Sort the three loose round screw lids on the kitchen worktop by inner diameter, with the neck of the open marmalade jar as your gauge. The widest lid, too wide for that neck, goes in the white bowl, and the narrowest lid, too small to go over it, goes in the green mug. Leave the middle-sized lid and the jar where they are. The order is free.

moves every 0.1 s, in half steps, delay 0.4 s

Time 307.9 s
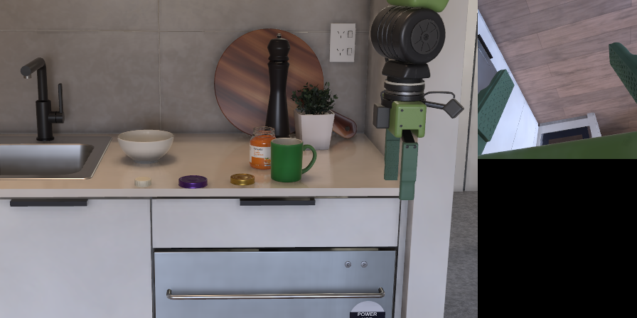C515 R572596565500600500504500400104e607424581

hold
B500504494
B500514480
B500527463
B499538449
B497543441
B495542440
B494536447
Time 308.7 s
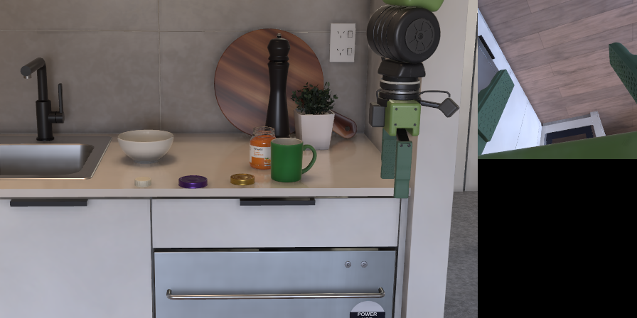C515 R570596568500600500500500400104e606424582

B495526461
B497514479
hold
hold
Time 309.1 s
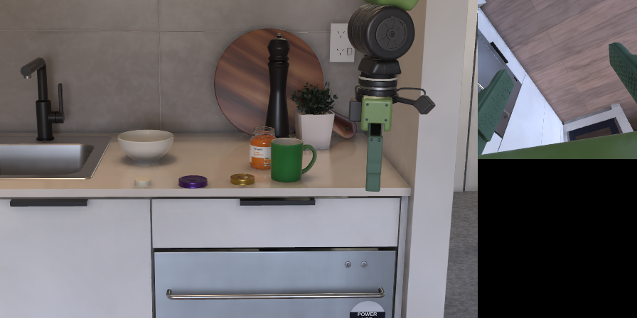C515 R563596578500600500482500402104e601424585

hold
hold
hold
R492502516503492498490
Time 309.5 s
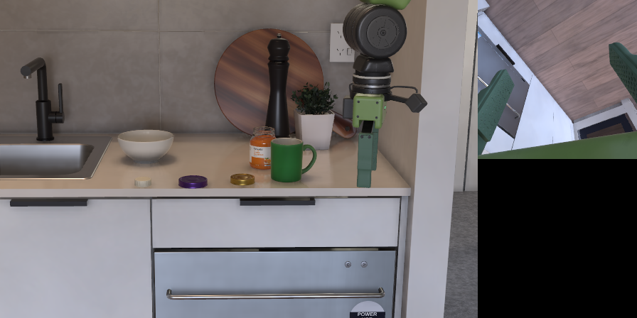C515 R562596582500600500477500403104e600424587

R482506533507482495500
R472510547509476491500
R465510554513472491500
R463512561516470491500
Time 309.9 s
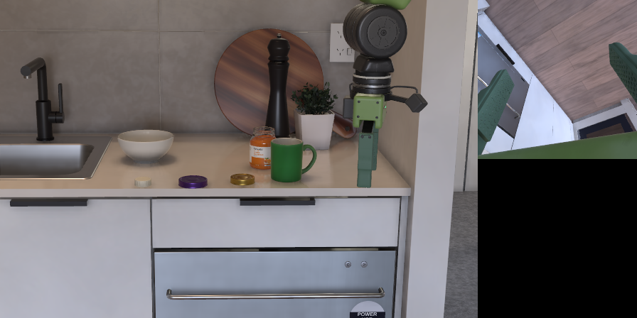C515 R562596582500600500478500403104e600424588

R462512564516468491500
R461512565516468491500
R461512565516468491500
R459510566516468491500
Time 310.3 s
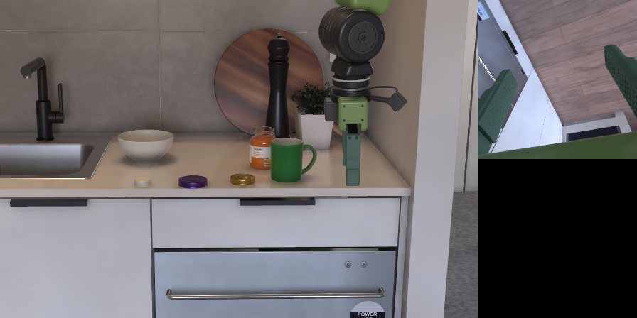C515 R554599595506599511500511401094e594429593

R459510566517468493500
R457512568515468494500
R457512567515468494500
R455512567514466492500
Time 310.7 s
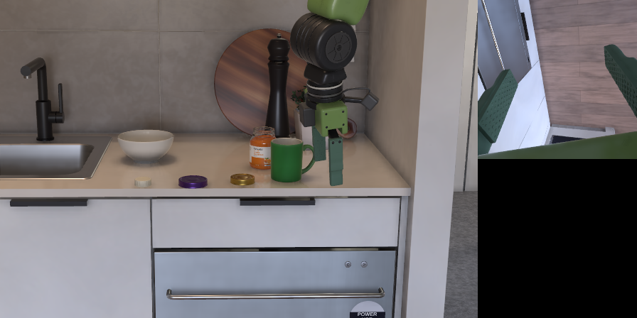C515 R546601609509597524526521406094e588435597

R455512567514466492500
R456512569515468494500
R455512567515468494500
R455512567514466492500
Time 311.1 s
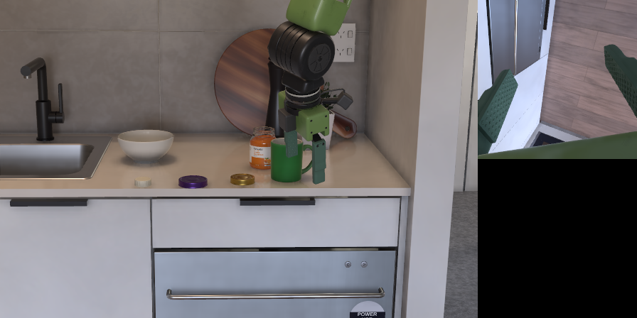C515 R537603622507593535547528416094e583439601

R455512567514466492500
R453512565514468492500
R455512564516468491500
R455512567516466491500
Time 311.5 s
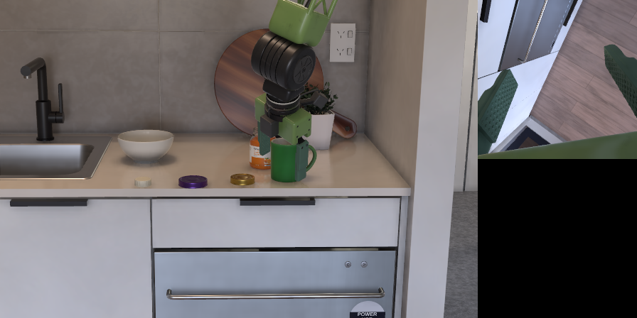C515 R527606638503589546568532434094e578446607

R453510565514466492500
R453510565514468492500
R453512565516468491500
R455512564516468491500
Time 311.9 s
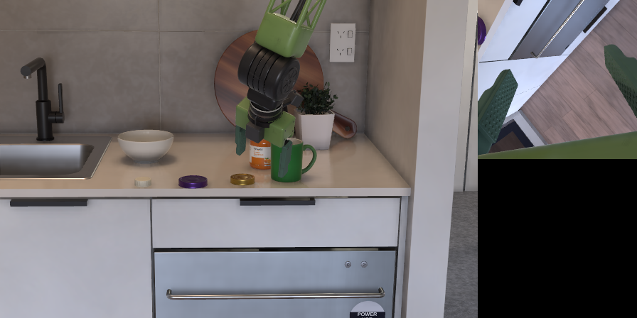C515 R515609654495583556586532460094e572454615

R455512564516468488500
R454510563517468490500
R454512563517470490500
R454512563517470490500
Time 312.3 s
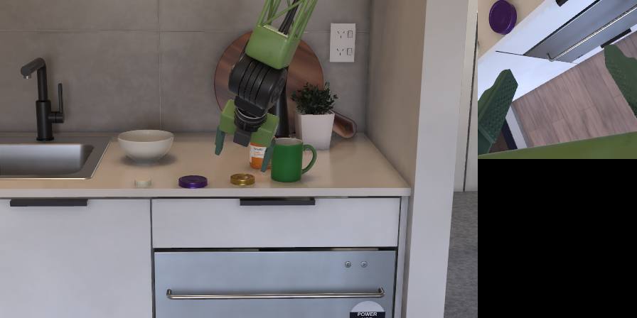C515 R505612669486577563595529486094e568461623

R454514563517470490500
R457514563517470490500
R455514561519470489500
R457516560519472489500
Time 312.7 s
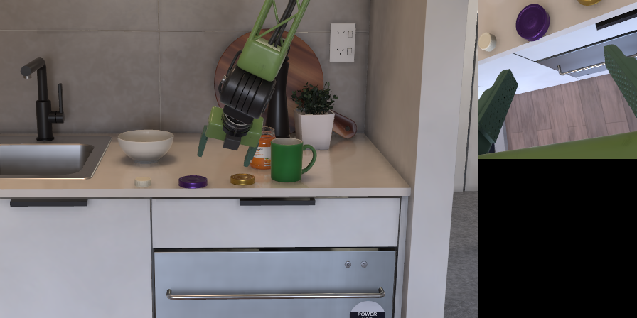C515 R495614683477570568597520512094e565469631

R458520558519474492500
R466522552517480493500
R473522541513484493500
R484516522
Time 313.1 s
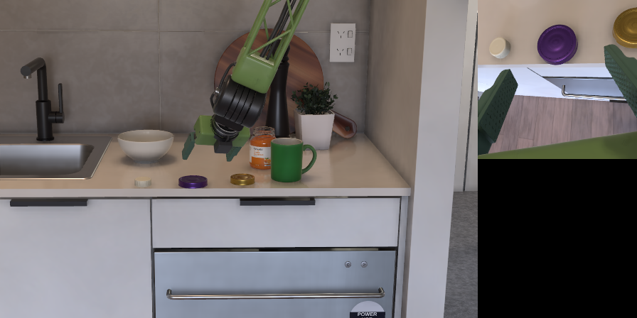C515 R486617696469563571594509533094e563475637

hold
hold
hold
R503516508
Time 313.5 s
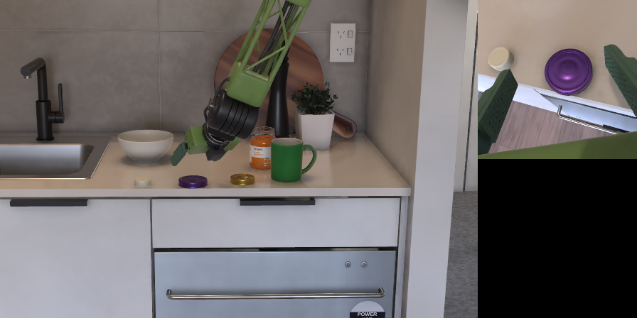C515 R479621706462558572588500547094e560484645

R503532515
R500544520
R495544521
R492540520
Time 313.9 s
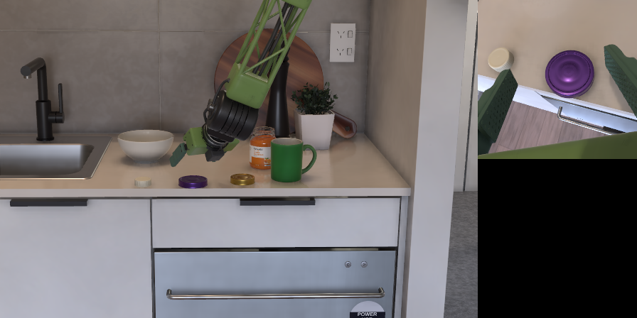C515 R479622706462558572588500547094e560485645

R492534516500498500500
R494522512
R497512507
R500508503
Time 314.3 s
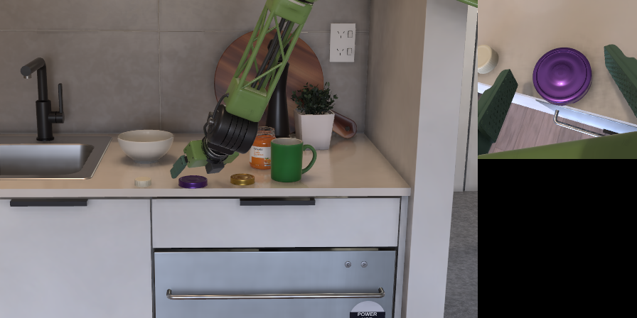C515 R478632711462558572588500547094e557495650

hold
hold
R500500500500500500468
R500500500
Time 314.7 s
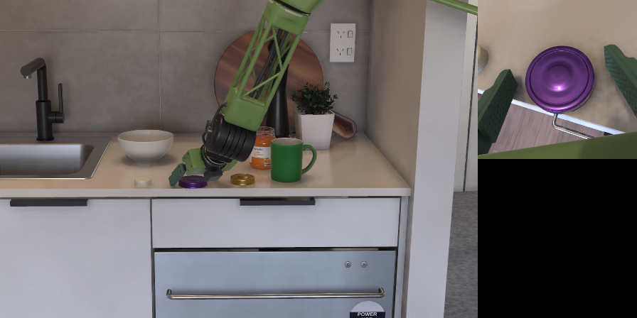C515 R477635713461558572588500547094e556498651

hold
hold
hold
hold
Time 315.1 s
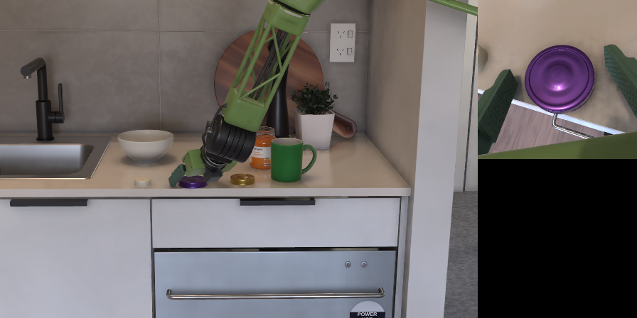C515 R477636713461558572588500548091e556498651

hold
hold
R500478500
R498454504
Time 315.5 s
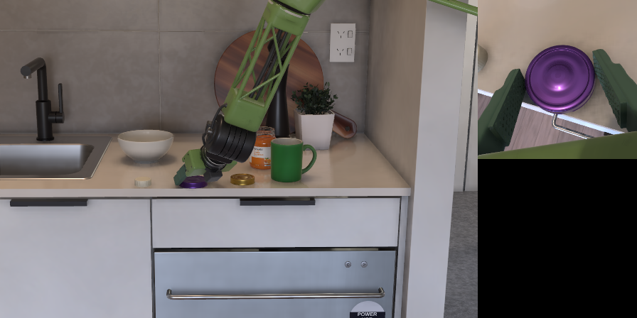C515 R477636713461558572588500548071e556498651

R488440521500500497500
R473442544499498496500
R461446565498496494500
R453448578498494494500
R449454583497492495500
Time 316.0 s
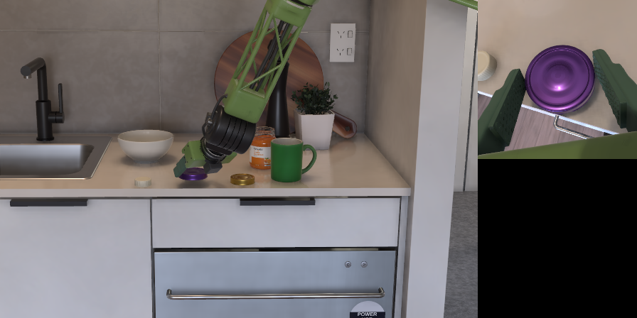C515 R477629714461557572588500548070e558494651

R449462586497490495500
R446468590496488498500
R444476590494488499500
R448486589496488501500
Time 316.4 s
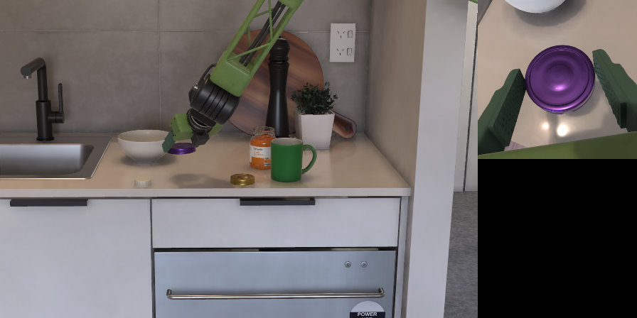C515 R466616731462561569586496551070e562491661

R451494582495486503500
R458506569496488505500
R467512553499492506500
R481512528
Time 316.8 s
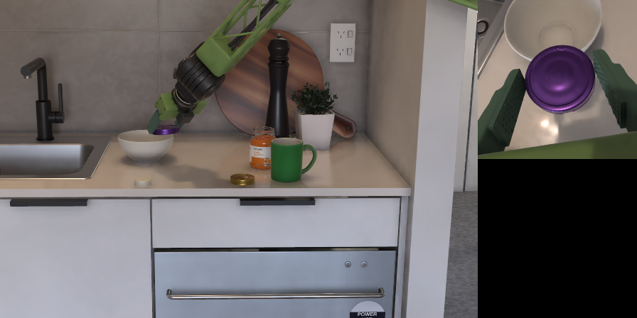C515 R456611748458564564582496557070e564496670

hold
hold
hold
hold
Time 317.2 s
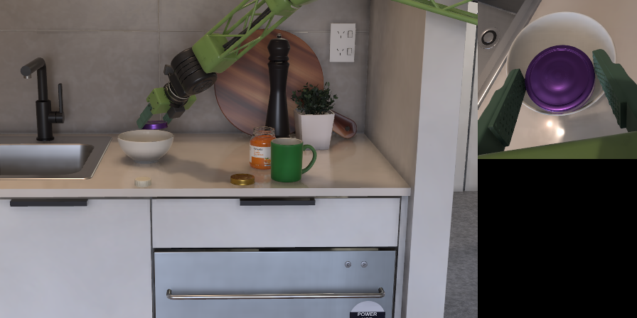C515 R448612762452564560578500563070e565507680

hold
R493520505499498498500
R488540511
R482554520
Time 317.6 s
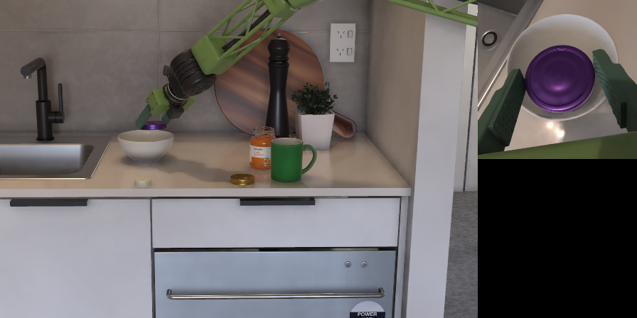C515 R448612763451564560578500563070e565509681

R482552523
R484548522
R484540519
R488526511
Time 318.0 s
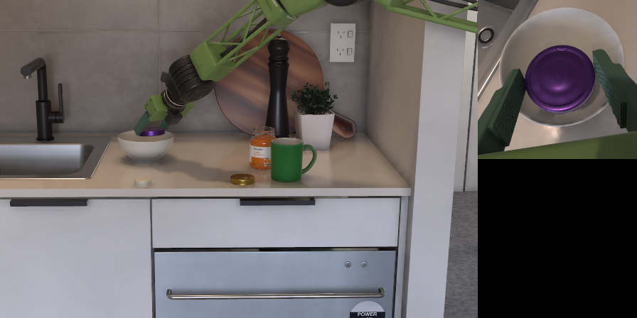C515 R446618764452565559577499564070e564513682

R492516506498500501510
R497508502498500501506
hold
hold
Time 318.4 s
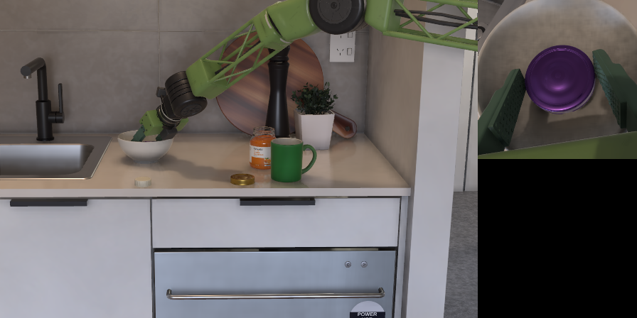C515 R442628769452565559577499564070e562530685

hold
hold
R507476490
R516452478
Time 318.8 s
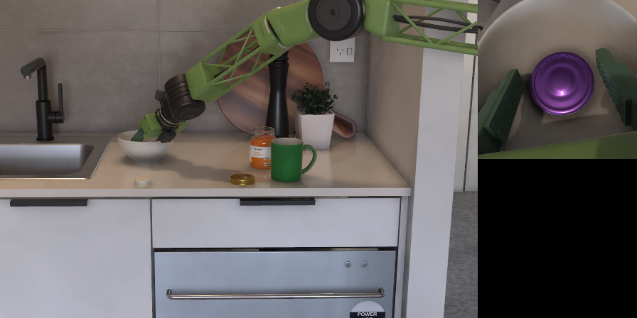C515 R442629769451565559577500564077e562532685

R525430470
R529430465
R526444444502504499500
R520464422503508498486
R510490407505510497500
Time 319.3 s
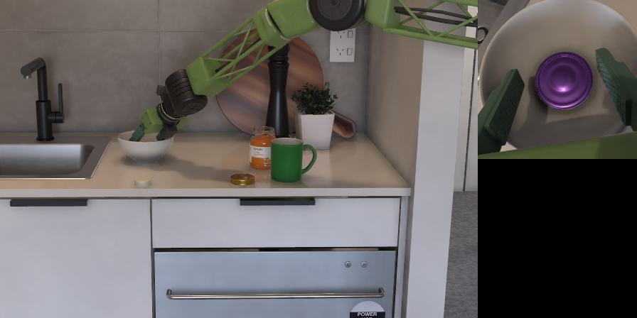C515 R443624767451564559577500564077e563524684

R509504403506512498500
R507510399507512500500
R505514400506512501500
R506516402505512504500
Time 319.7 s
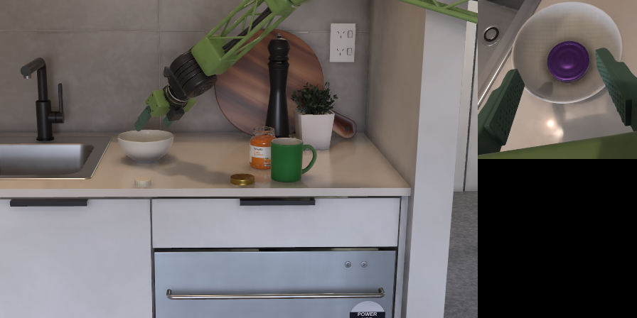C515 R449612752453564561579499561074e563502672

R506518402506510505500
R504520406505508507500
R504524416503508505500
R502526434503506505500
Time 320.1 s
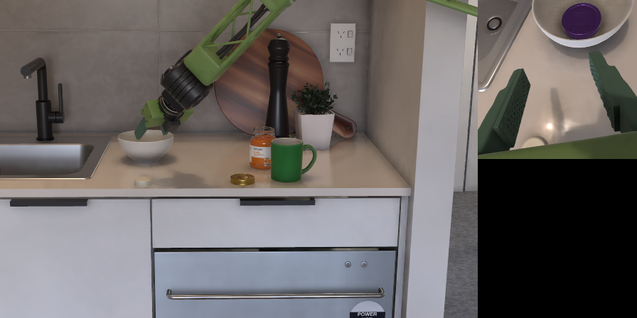C515 R450614730459560568584497554063e558499657

R499528451503504505500
R499518474
hold
hold
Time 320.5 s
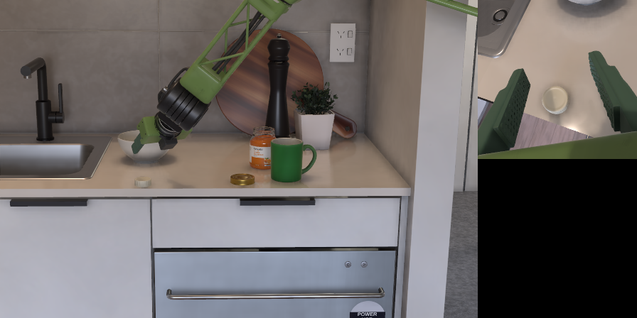C515 R451618712460556572587499549063e555499646

hold
R495518506
R490536514
R486548522
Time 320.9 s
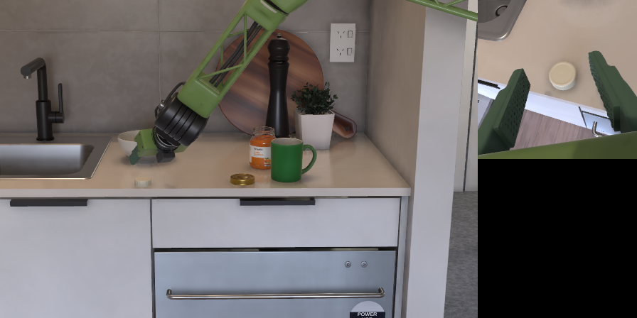C515 R451621706460554574588500547063e553502642

R485546523
R486542522
R488536518
R492524513500500500500
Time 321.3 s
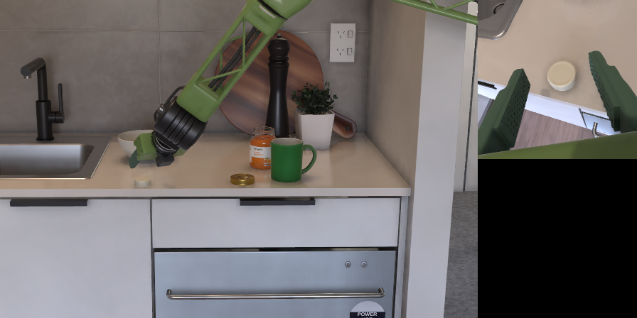C515 R450625707460554574588500547063e552506643

R496514508
hold
hold
R500502500500500500468
